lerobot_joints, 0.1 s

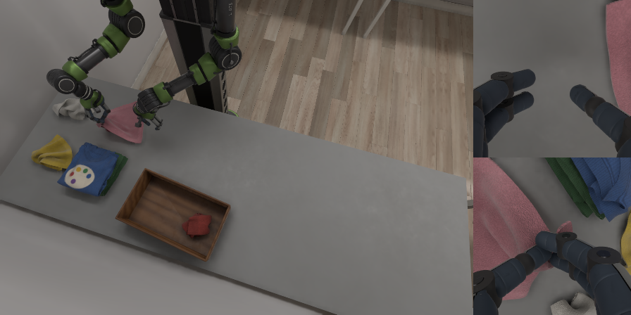R joints 23 -12 102 11 -109 10, 383 -316 925, 36 -7 -93, 77 -55 34, 0, tips 0 -9 143, 12 -6 144, -12 4 147. L joints -48 -5 84 32 -51 122, 316 -102 868, 6 0 -100, -2 -100 0, 32, tips 0 25 146, 12 -24 147, -12 -24 147. Torso joints 827. Base. Camera 705 430 1835, -33 -9 -94, -27 96 1
{"right_j1.pos": 22.9, "right_j2.pos": -12.2, "right_j3.pos": 102.3, "right_j4.pos": 11.2, "right_j5.pos": -108.5, "right_j6.pos": 10.1, "right_grip.pos": 0, "right_thumb_x.pos": 0.0, "right_thumb_y.pos": -9.1, "right_thumb_z.pos": 142.7, "right_index_x.pos": 11.5, "right_index_y.pos": -5.6, "right_index_z.pos": 143.7, "right_middle_x.pos": -11.5, "right_middle_y.pos": 4.4, "right_middle_z.pos": 146.9, "left_j1.pos": -48.4, "left_j2.pos": -4.6, "left_j3.pos": 83.8, "left_j4.pos": 31.6, "left_j5.pos": -50.6, "left_j6.pos": 121.7, "left_grip.pos": 25, "left_thumb_x.pos": 0.0, "left_thumb_y.pos": 25.2, "left_thumb_z.pos": 145.6, "left_index_x.pos": 11.5, "left_index_y.pos": -23.5, "left_index_z.pos": 146.8, "left_middle_x.pos": -11.5, "left_middle_y.pos": -24.0, "left_middle_z.pos": 146.7, "t1.pos": 827.3, "forward.pos": 0.0, "left.pos": 0.0, "turn_left.pos": 0.0}

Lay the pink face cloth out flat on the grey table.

{"right_j1.pos": 26.0, "right_j2.pos": -10.6, "right_j3.pos": 99.1, "right_j4.pos": 13.1, "right_j5.pos": -109.0, "right_j6.pos": 14.5, "right_grip.pos": 0, "right_thumb_x.pos": 0.0, "right_thumb_y.pos": 11.2, "right_thumb_z.pos": 131.8, "right_index_x.pos": 11.5, "right_index_y.pos": -19.0, "right_index_z.pos": 135.5, "right_middle_x.pos": -11.5, "right_middle_y.pos": -16.3, "right_middle_z.pos": 135.0, "left_j1.pos": -48.1, "left_j2.pos": -0.3, "left_j3.pos": 78.3, "left_j4.pos": 31.0, "left_j5.pos": -48.4, "left_j6.pos": 125.1, "left_grip.pos": 26, "left_thumb_x.pos": 0.0, "left_thumb_y.pos": 25.5, "left_thumb_z.pos": 145.5, "left_index_x.pos": 11.5, "left_index_y.pos": -23.6, "left_index_z.pos": 146.8, "left_middle_x.pos": -11.5, "left_middle_y.pos": -24.4, "left_middle_z.pos": 146.6, "t1.pos": 827.4, "forward.pos": 0.1, "left.pos": 0.1, "turn_left.pos": 0.0}
